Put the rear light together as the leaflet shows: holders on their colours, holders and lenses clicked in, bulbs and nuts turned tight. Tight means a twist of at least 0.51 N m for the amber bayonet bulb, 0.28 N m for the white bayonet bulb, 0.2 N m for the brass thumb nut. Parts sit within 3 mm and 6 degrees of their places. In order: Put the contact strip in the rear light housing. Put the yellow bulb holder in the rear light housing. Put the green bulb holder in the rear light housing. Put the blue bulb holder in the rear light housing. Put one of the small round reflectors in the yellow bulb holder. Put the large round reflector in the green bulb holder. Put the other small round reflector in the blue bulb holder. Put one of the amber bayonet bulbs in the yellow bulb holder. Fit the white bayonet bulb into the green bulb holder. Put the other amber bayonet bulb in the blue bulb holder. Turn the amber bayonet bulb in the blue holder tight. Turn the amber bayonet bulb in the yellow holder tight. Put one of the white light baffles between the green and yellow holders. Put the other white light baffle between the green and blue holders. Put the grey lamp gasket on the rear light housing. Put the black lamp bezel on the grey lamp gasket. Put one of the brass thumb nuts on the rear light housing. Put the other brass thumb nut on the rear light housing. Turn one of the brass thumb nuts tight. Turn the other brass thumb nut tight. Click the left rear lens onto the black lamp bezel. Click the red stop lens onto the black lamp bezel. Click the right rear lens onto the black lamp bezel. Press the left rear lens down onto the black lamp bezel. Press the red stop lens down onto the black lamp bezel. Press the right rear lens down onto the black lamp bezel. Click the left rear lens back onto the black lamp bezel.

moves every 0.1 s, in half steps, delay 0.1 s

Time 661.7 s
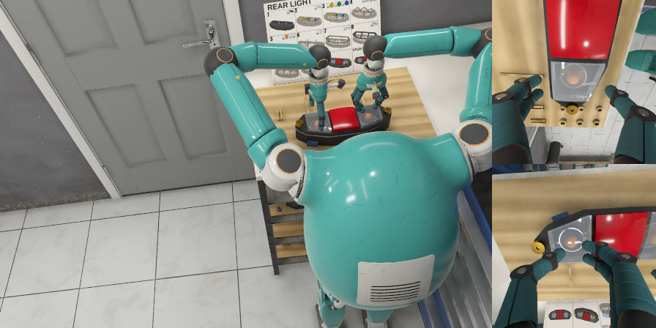C552 R569771514501600500400501494025t500478645i512520646m488521647e643712504 L528771512500600500507500400096t500557646i512444647m488444647e461691487

hold
hold
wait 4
R501508501 L499508499501500501500
R503514503501498501500 L497516497504500501500
R504516501 L497520497
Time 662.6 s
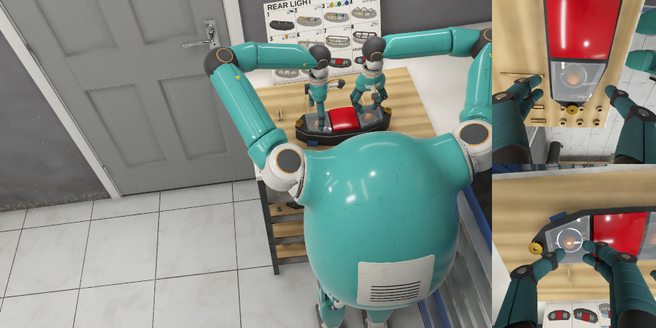C552 R569772514500600500400501494025t500478646i512520646m488521647e642713504 L528772512500600500507500400096t500557646i512444647m488444647e461692487

R504514501 L499518499
R501512501 L499518499
R500510500 L500516500
R500514500 L500510500
R500518500
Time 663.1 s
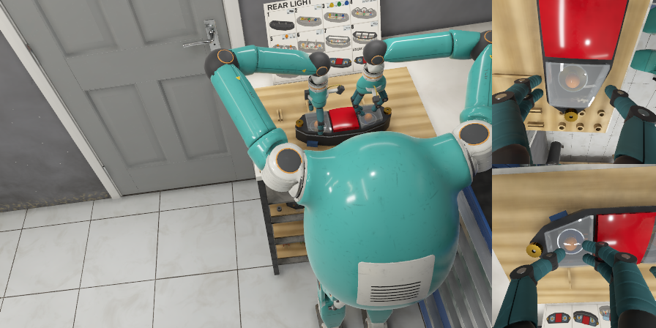C552 R569775514500600501400500493025t500478645i512520646m488521647e643714504 L527777511500600502507502400096t500557646i512444647m488444647e461694488

hold
hold
Rt500499501m500499500 L500500503
Rt500502500i500498500m500496499
Rt500506499i500495499m500494498 L502498504
Rt500507498m500494498
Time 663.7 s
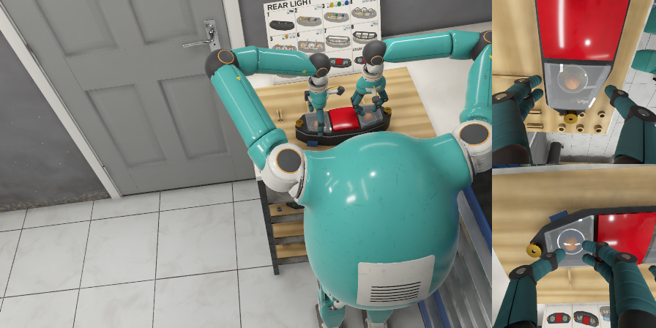C552 R569775514501600501400501493024t500479644i512520646m488519646e642714504 L527778511500600502507502400096t500557646i512444647m488444647e461694488

L500500503
Rt500506499
L499500501
Lt500496500i500504500m500503500
Lt500488500i500512500m500511500
hold
Rt500505499i500496499m500501500 Li500512500m500511500
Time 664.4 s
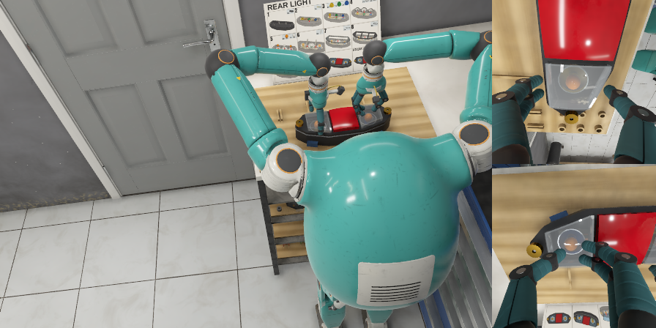C552 R570775514501600501400501493021t500479644i512520646m488515645e643714504 L527777511500600502507502400088t500553646i512448647m488447647e461694489

Lt500502500i500505500m500504500
Lt500501500m500503500
R497516500 Lt500485499i500514499m500514499
Rt500505499i500496500m500499500 Lt500470495i500526496m500525496
Rt500506499 Lt500466493i500529495m500528495
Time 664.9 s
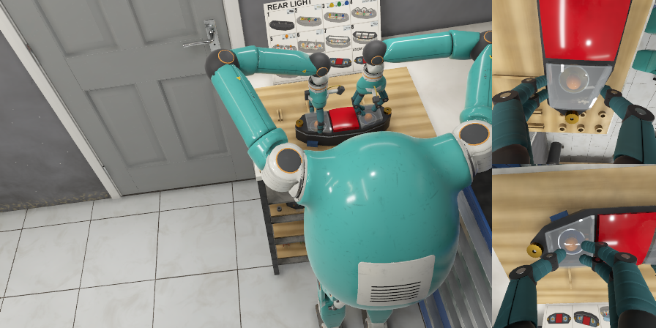C552 R570775514501600501400501493021t500479644i512518645m488515645e643714504 L527777512500600502507502400075t500547646i512456647m488456647e461694489

Lt500464491i500533493m500532493
Lt500464491i500533493
Rt500506499 Lt500465492
Rt500505499i500498499m500501500 Lt500466492i500532494m500531494
Ri500498500 Lt500467493i500531494m500530494
Rt500504500i500499500m500502501 Lt500468494m500529495
Ri500499500 Li500530495
Rt500504500i500498500m500501500 Lt500469494
Lm500528495
Ri500499500
Rt500503500
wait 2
L499496501
L499494501
hold
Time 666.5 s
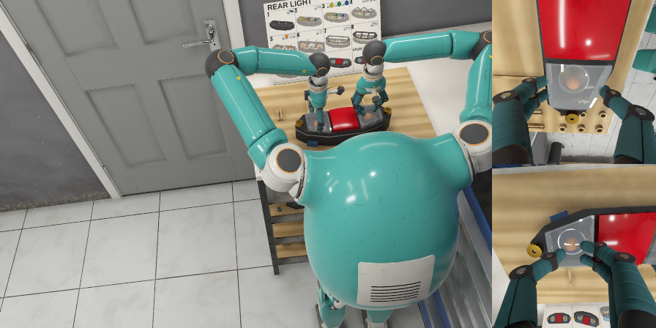C552 R570775514501600501400501493021t500479644i512517645m488516645e642714504 L527777512500600502507502400073t500546645i512456647m488457647e461694488

hold
hold
hold
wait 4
L499490499
Rt500501501i500502501m500503501 L497476500
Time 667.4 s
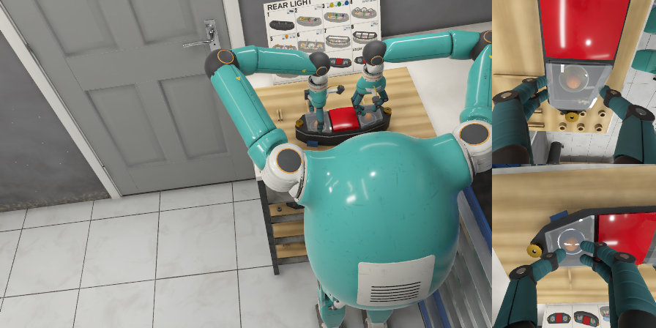C552 R570775514501600501400501493021t500479644i512517645m488516645e642714504 L527777512500600502507502400073t500546645i512456647m488457647e461694488

Rt500498501i500504501m500505501 L497460500
Ri500505501m500505501 L492454503
R497508500t500497502 L465464500i500528495
R497496500i500506502 L435476497e445490457
R497482500t500497502i500505502 L416486496499500499500e435496447
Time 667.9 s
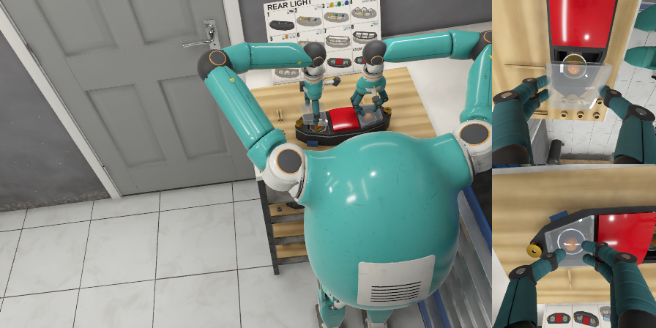C552 R569775514501600501400501493025t500478645i512520646m488521646e642714504 L522767511500600502507502400073t500546645i512457647m488457647e457690484

R493470499499504501500i500501501 L412492494
R467476497499518501500i500499500 L411498493
R436488495500534500500t500501499 L411498493499500501500
R419498496500544500500 L409498495497500500500
R412502494500548500500 L411496493497500500500
